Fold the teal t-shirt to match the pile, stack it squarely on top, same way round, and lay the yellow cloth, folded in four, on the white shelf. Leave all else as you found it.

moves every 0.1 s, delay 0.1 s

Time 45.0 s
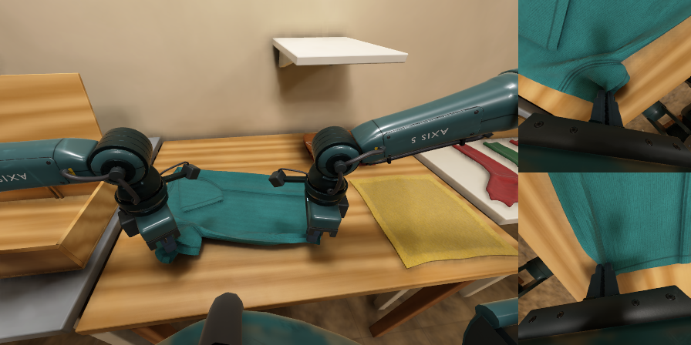C541 R532602309499600495510505599003e602518301 L459597302501600498556498417003e389537274 E492540

R501495503497500500500 L492486505498513499500
R500495503497500500500 L494487506498513499500
R501495503496500500500 L497487507498512499500
R500495503496500501500 L498486508497512499500
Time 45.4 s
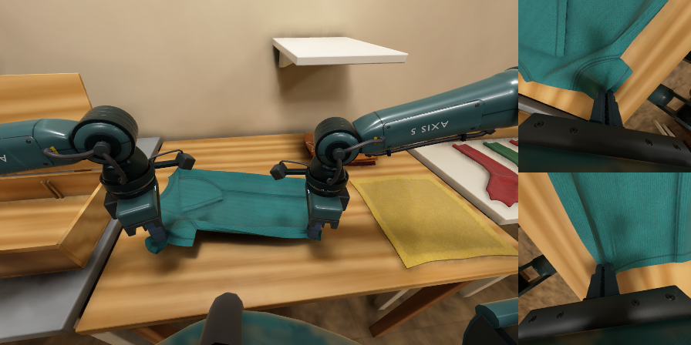C541 R532599310499599489511511599003e602518301 L456590304502600495537495407003e388536273 E492540

R500495503496500501500 L499485511496512500500
R501495504495500500500 L500485514496511500500
R501495504495500500500 L500486517496511499500
R501495504496500501500 L500487518496511499500
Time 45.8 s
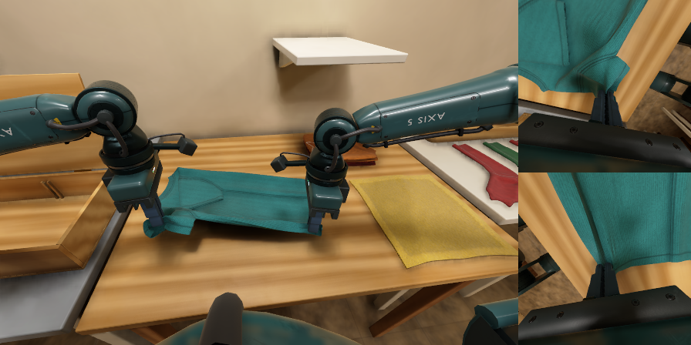C541 R533597312498598482510518598003e602519301 L455583310501599489520489403003e391534276 E492540

R501496505496500501500 L500489519496511499500
R501497505495500500500 L500492519497511499500
R501498505494500500500 L501495518496511500500e513496511
R501498504494500501500 L501496517495511500500e516496513
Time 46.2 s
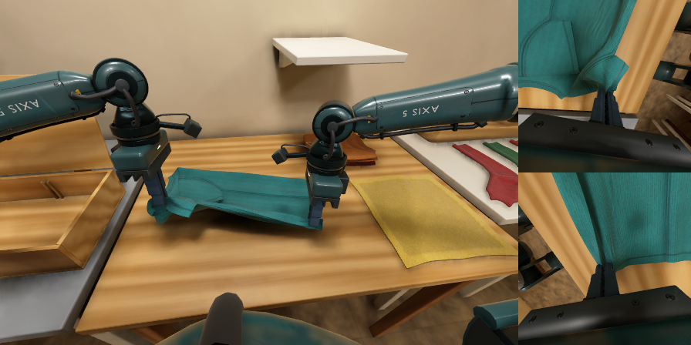C541 R533595313498597476510524597003e602520302 L455580317501599484505484401003e397533281 E492540

R501498505494500501500 L502496517495512500500e517497513
R501499505494500501500 L502497517495512500500e519494513
R501499505494500500500 L502498517495512501500e520490512
R501499505495500500500 L503500517495512501500e521489511
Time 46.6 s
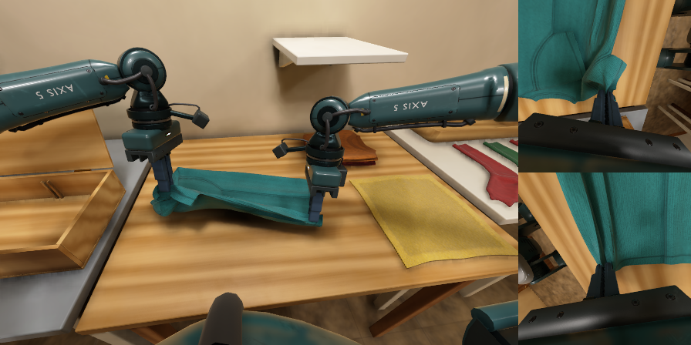C541 R533595316496595468510533594003e601522303 L456578324497597476488476404003e405530287 E492540

R501501505495500501500 L503504517495511501500e523490511
R501503505494500501500 L502507517496510502500e524492511
R501503506494500500500 L502510518496510502500e524496511
R500504505495500500500 L502513518496511501500e525503513
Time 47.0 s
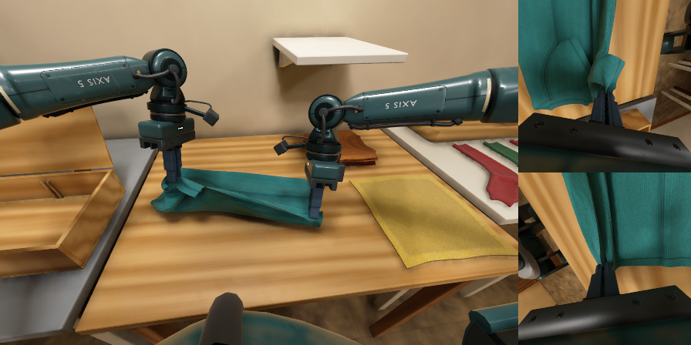C541 R533595318496591459510541591003e599524305 L457581333489595469472468410003e415527292 E492540

R501505505495500501500 L502515517496511501500e524508512
R501505504494500501500 L502515515496510502500e524509511
R501504504495500501500 L502515514495509502500e526508510
R501504504496500500500 L502515514495508502500e528507509
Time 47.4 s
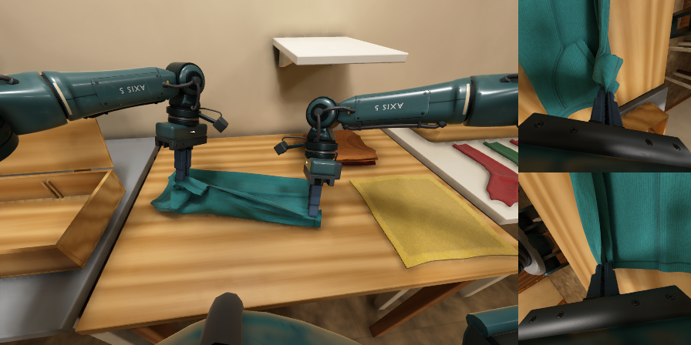C541 R533597320495588453509548587003e597527307 L458586339483592466461462416003e426530297 E492540

R501504503496500500500 L502516514496508503500e528510508
R500504503496500500500 L502517513497508503500e527514508
R500505502496500501500 L502518511496507502500e526518506
R500506502496500501500 L501518510496507502500e526518505
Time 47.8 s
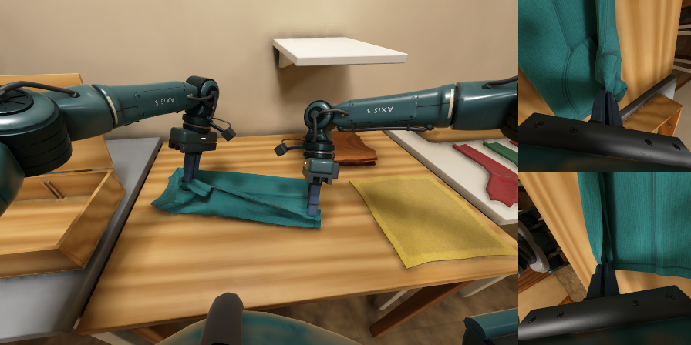C540 R534599322494585447509553584003e595530309 L458593345476589462453455424003e438536301 E492540

R501506502497500500500 L501517509497506502500
R501506501497500500500 L501515507498504502500
R500505501 L500511505499503502500
R500503501499500500500 L500508503
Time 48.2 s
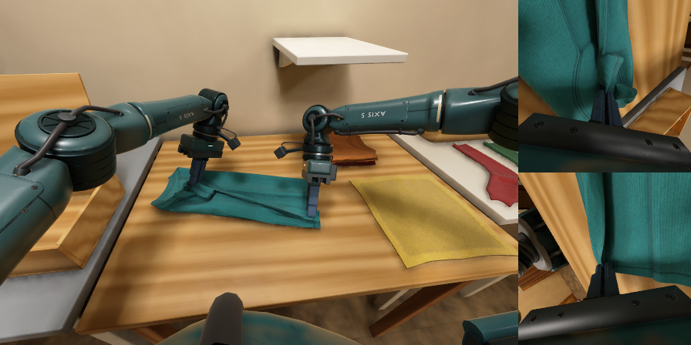C541 R534601322494582443509557582003e594532310 L459600348470587460449450430003e447543302 E492540

L500504501500501500500
L500501500500501500500
L500500500
hold
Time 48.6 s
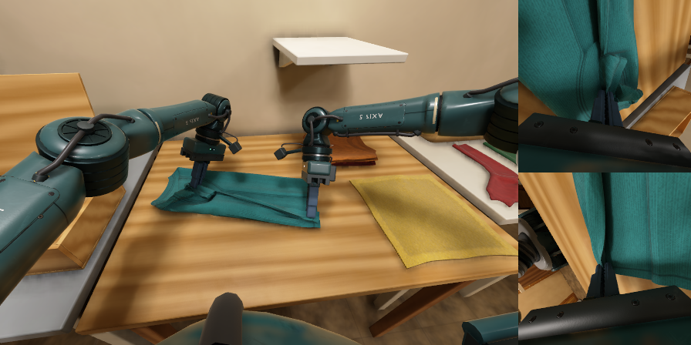C541 R534602322494582443509557581003e594532310 L459601349469586460448450431003e448544302 E492540

L500500501
L500500502501500499500
R500500500501500500500 L500499504501499499500
L499498506502499499500
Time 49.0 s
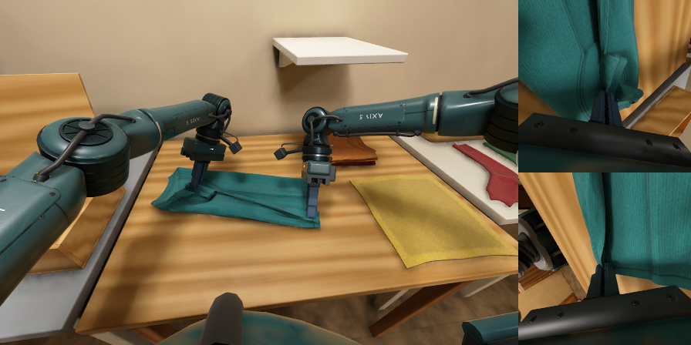C541 R534602322494582443509557582003e594532310 L459601350470587461448451430003e449544302 E492540

R500499501502500500500 L500499506502499498500
L499499505502499498500
R500499500502500500506 L500499505502499498506
R501499500504500499500 L500499504503499498500
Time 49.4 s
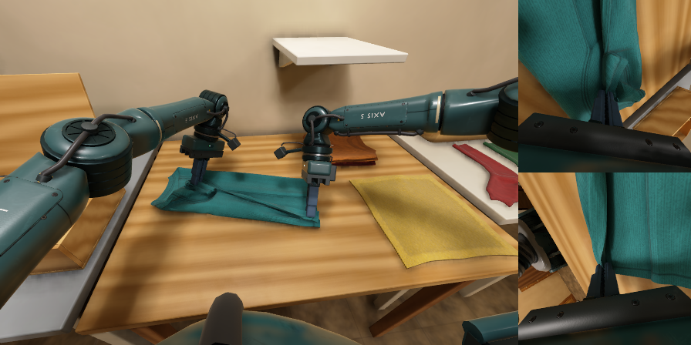C540 R534601323494583445509555583003e595531310 L459601352473589463447454429003e449544302 E492540

R500499500506500499511 L500499501504499497512
R499499500507500499500 L500499500505499497500
R500499500507500499508 L500499500505499497508
R500499500508500499500 L501499500505500496500
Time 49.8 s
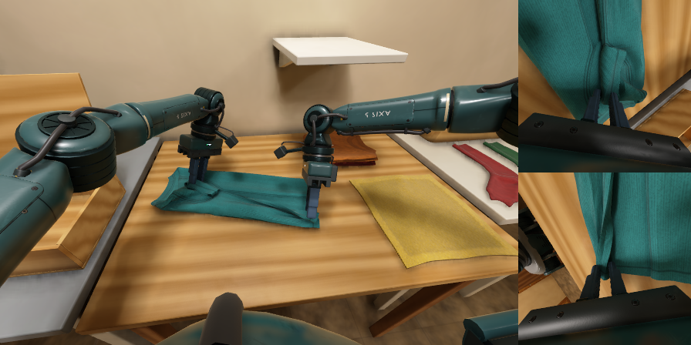C540 R534601323495588453510548587021e596529308 L459600352477592468447460425021e442540301 E492540

R500499500508500499508e504490495 L501499500505500496509
R500498500507500499500 L500499499504499496500
R500498500507500499509 L500499500504499497508
R500499500507500499500 L500499500505499497500
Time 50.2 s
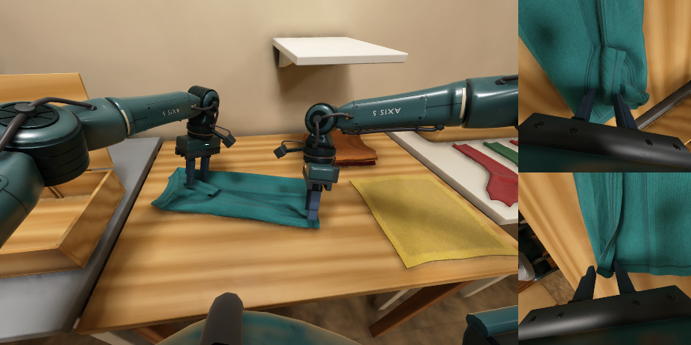C541 R534600323496593463510537592037e598525306 L459600352482595474445469422038e434537300 E492540

R500499500507500500508 L501499500505499496509
R499499501507500500500 L501499500505499496500
R500498501507500499500 L501499500504499497500
R500499500
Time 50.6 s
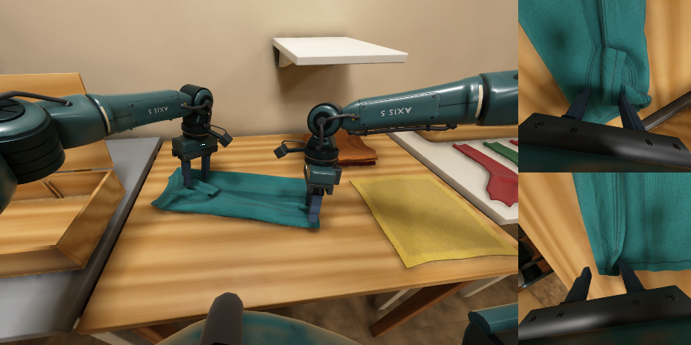C541 R534600323496596473510527596049e600523305 L459599352487597481445477419051e428535298 E492540

L500500500501500499500
R500500500500500500500
hold
R500500500
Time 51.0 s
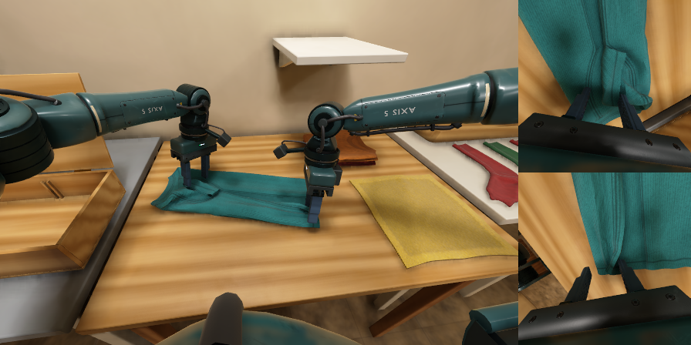C541 R534600323497597475510525596049e600523304 L459599352488598483445479419051e427535298 E492540

R500500500501500500500 L500500500500500500504
R500501500504500499500 L500500499502500499500
R500502500507500499500 L500501499505499497507
R499502500508500499500 L499501499506499496500
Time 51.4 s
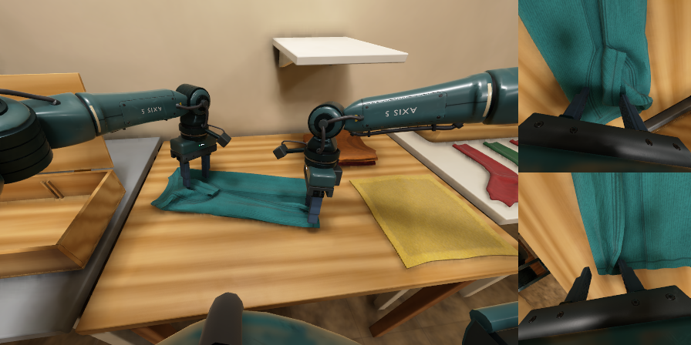C541 R534600323498598479511521597049e600522304 L459599352490598485445482418059e424535297 E492540

R499503501508500499500 L499501498505499496505
R499503501508500499500 L500501498505499496500
R500502500508500499500e499492497 L501500499506499496505
R500501500508500499500 L500500499506499496500
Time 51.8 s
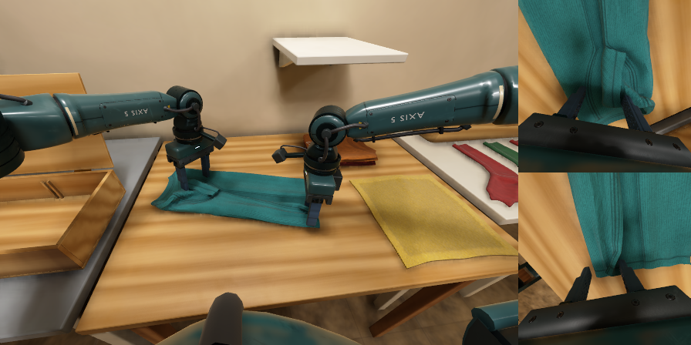C541 R533601323499600491511509599049e600520303 L459600351496600493446492416069e418534295 E492540

R499501501508500499500 L500501499505499496500
R499501502505500499500 L501501501503499498500
R500501504 L503501504
R502501508 L505502508500499500500
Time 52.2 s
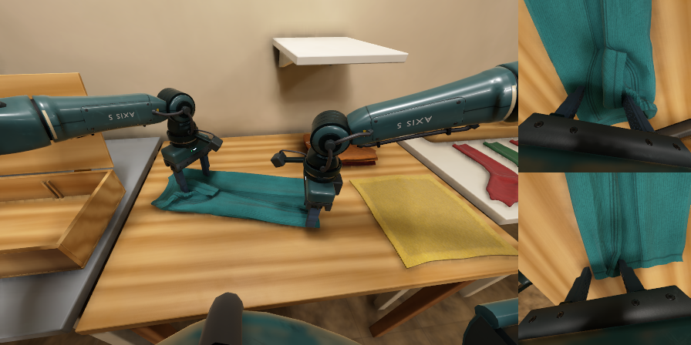C540 R533602323500600501511499599049e600518302 L460600352500600500447500415070e415534293 E492540

R502501510 L506502510500498500496
R502500511 L506501511500498500500
R501500511 L506501511500498500493
R501500512501500500500 L506501511501498500500
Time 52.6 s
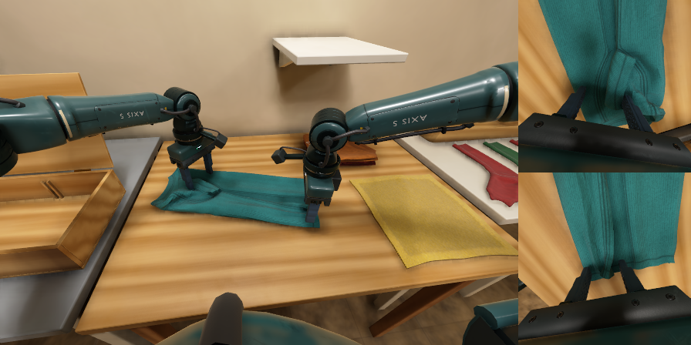C540 R534602328500600500511500599049e599519303 L462601357500600500449500414060e420535296 E492540

R502500513502500500494 L506500512502499500490
R502499515503500500500 L506500514503499500500
R502499516503500501494 L506500514503498500489
R502499513504500501500 L506499512504498501500
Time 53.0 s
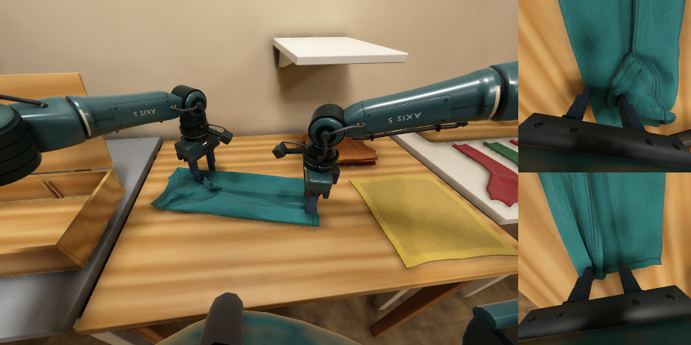C540 R534602334500600503511497599040e599520304 L464601361500600502451502413045e425536298 E492540

R501499510504500500500 L505498510504498501500
R500497505504499500500 L504496508503497500500
R500495502503497500497 L504495505502497500500
R500492501503496500500 L504493504502497500500
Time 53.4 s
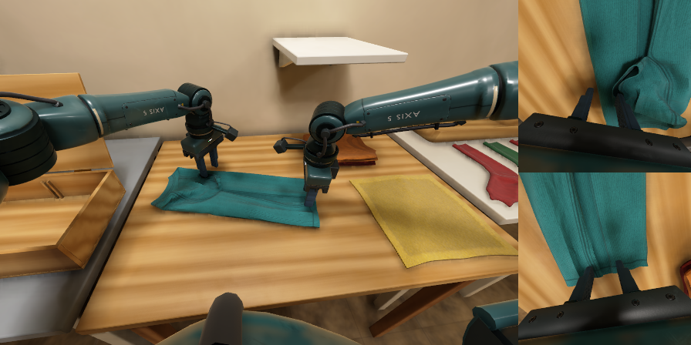C541 R535601337499600509510491599037e600519303 L466600365499600507454506411040e428536298 E492540

R500490501504497500500 L504490503501497500497
R500488500504497500500 L503487503501496499500
R500487500503497500500e501491495 L503486502501497500497
R500486501503497500500 L502486502501497500500
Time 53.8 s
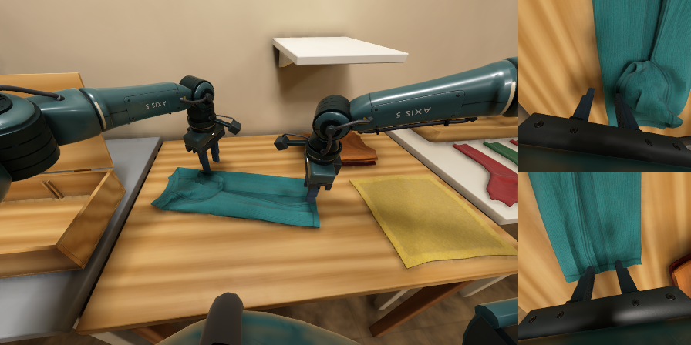C541 R535595338498599515504485599037e601517301 L468594367499600509459508409035e429534299 E492540

R500487500502497500497 L502487501501497500500
R500490500502498500500 L501490501
R500493500 L501493501500499500500
R500496500 L500496501
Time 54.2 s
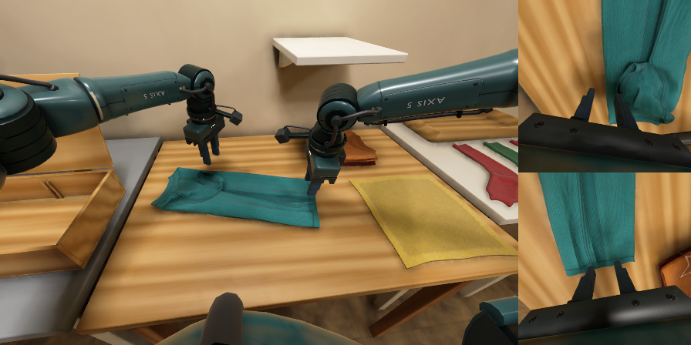C540 R535591338498598518501482598034e602515299 L469590367498600510462508408035e430532298 E492540

hold
hold
R500500500500499500500
hold
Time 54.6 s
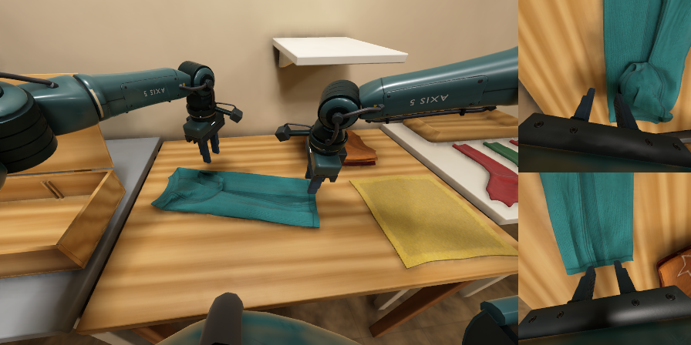C541 R535591338498598518501482598034e602515299 L469589367498600510462508408035e430531298 E492540

R500501500500500500500
hold
R500500500
hold
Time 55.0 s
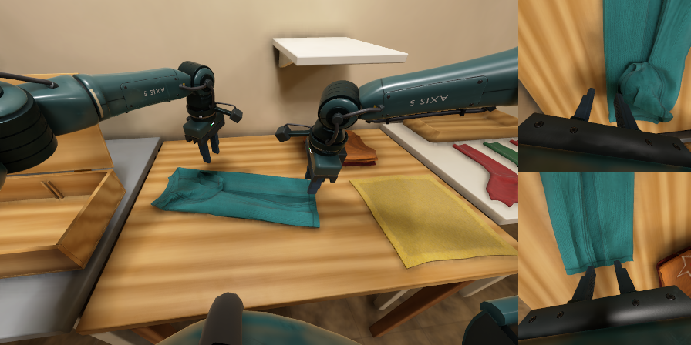C541 R535591338498598518501482598034e602515299 L469589367498600510462508408035e430531298 E492540

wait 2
L497501497500498500500e496496498
L494503493499496500500e492496497
L491505491498493499500e489498497
L490507489497491499500
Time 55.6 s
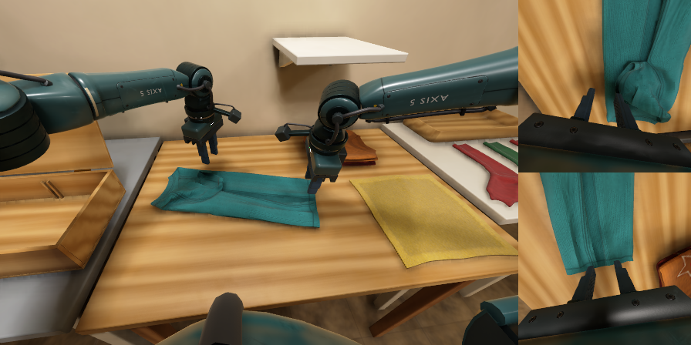C540 R535591338498598518501482598034e602515299 L467590366498600509466508406035e427530297 E492540

L490508489497490499500
L491509490496490499500
L493511492496491499500
L496511493497492499500
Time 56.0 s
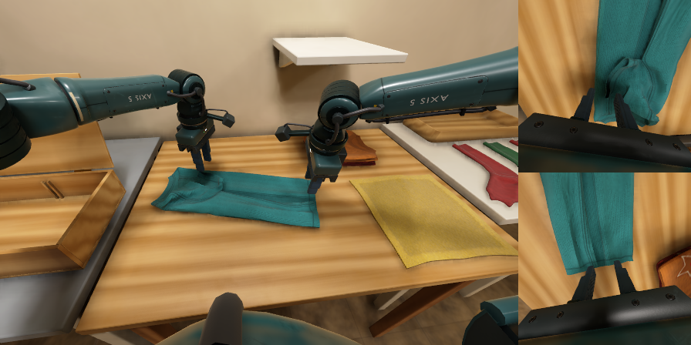C540 R535591338498598518501482598034e602515299 L463594361499600504480504402035e423531296 E492540

L497512495498494499500
L498513496499497500500
L499514497499498500500
L499512498
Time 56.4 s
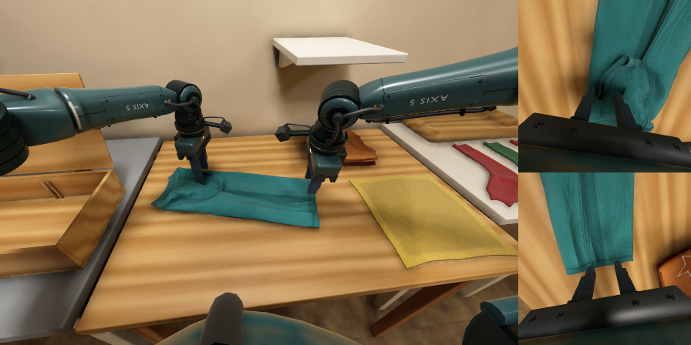C541 R535591338498598518501482598034e602515299 L462599359500600501487501401035e422534296 E492540

L499509499500499500500
L500507500500499500500
hold
hold
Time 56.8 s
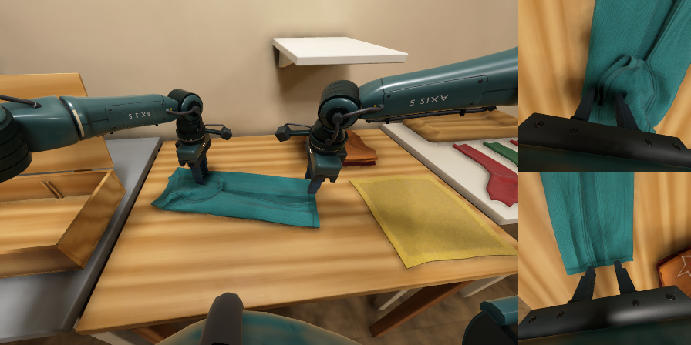C541 R535591338498598518501482598034e602515299 L461603359500600501489501401035e422535296 E492540

hold
L500500500500500500490
hold
hold
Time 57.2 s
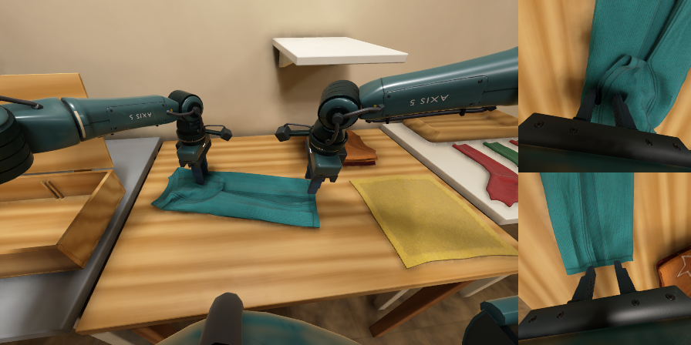C541 R535591338498598518501482598034e602515299 L461603359500600501489501401025e422535296 E492540

hold
L500500500500500500490
L500500500500500500490
hold
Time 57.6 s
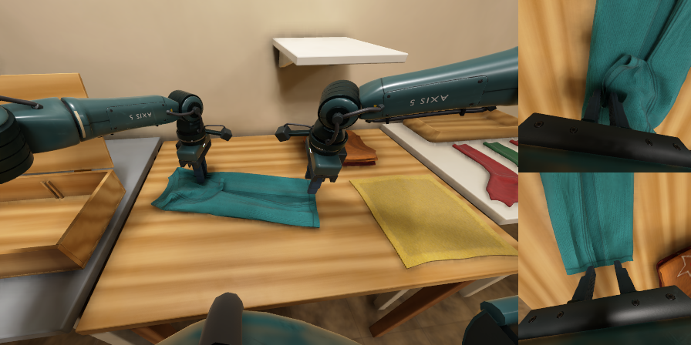C541 R535591338498598518501482598034e602515299 L461603359500600501489501401015e422535296 E492540

L500500500500500500503
L500500500500500500494
hold
hold
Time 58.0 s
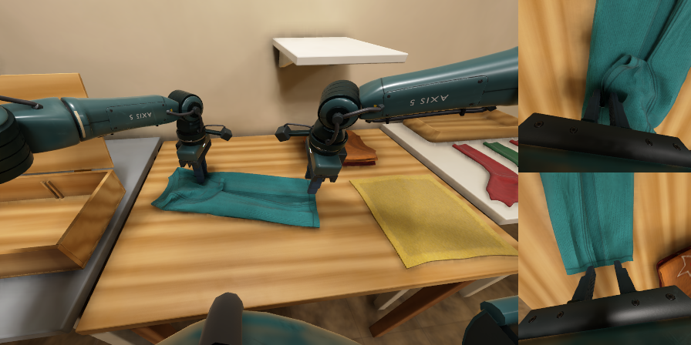C541 R535591338498598518501482598034e602515299 L462603359500600501489501401009e422535296 E492540

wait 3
L500501499499500500495
hold
L500500500500500500500
hold
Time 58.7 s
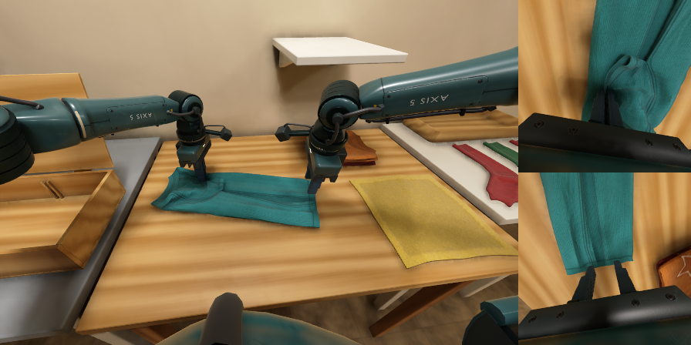C541 R535591338498598518501482598034e602515299 L461603359500600500489500401003e422536297 E492540

hold
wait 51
L501499501499500500500
L501497502498500500500
L500496503497500500500
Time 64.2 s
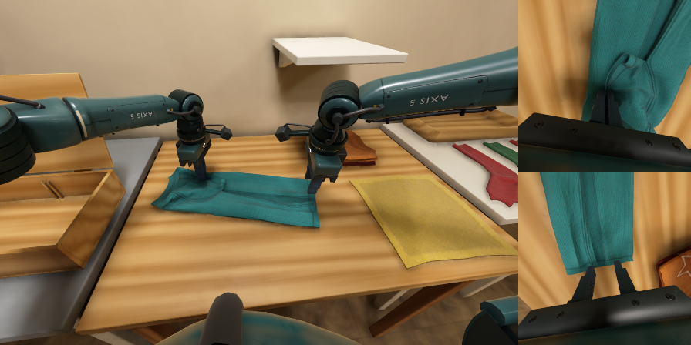C541 R535591338498598518501482598034e602515299 L462603359500600499489499401003e423536297 E492540

L500496505497500501500
L500496505497500501500
L501496505496500500500
L500498506496500500500
